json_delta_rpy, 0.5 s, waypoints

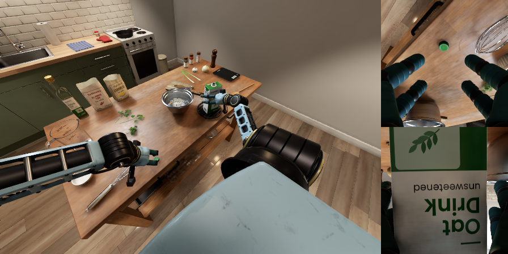R 481 -622 138, 88 -23 -42, 25 97 0, 112, tips 19 -66 131, 19 65 131, -19 66 131, -19 -69 130. L 398 -90 150, 24 -24 -94, 70 71 0, 45, tips 18 31 131, 19 -31 131, -19 -30 131, -19 30 131. Camera 107 -57 633, 45 -45 -77, -71 -71 0

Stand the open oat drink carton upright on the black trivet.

{"right": {"position": {"x": -37.1, "y": 10.2, "z": 19.3}, "thumb": {"thumb_x": 0.0, "thumb_y": 0.2, "thumb_z": 0.1}, "index": {"index_x": 0.0, "index_y": 0.2, "index_z": -0.7}, "middle": {"middle_x": 0.0, "middle_y": 0.0, "middle_z": 0.1}, "ring": {"ring_x": 0.0, "ring_y": 2.5, "ring_z": 0.9}}, "left": {"position": {"x": 0.3, "y": -0.1, "z": -0.1}, "grip": 0.40, "thumb": {"thumb_x": 0.0, "thumb_y": -0.2, "thumb_z": 0.0}, "index": {"index_x": 0.0, "index_y": -0.6, "index_z": 0.3}, "middle": {"middle_x": 0.0, "middle_y": -0.1, "middle_z": -0.1}, "ring": {"ring_x": 0.0, "ring_y": -0.5, "ring_z": 0.0}}}
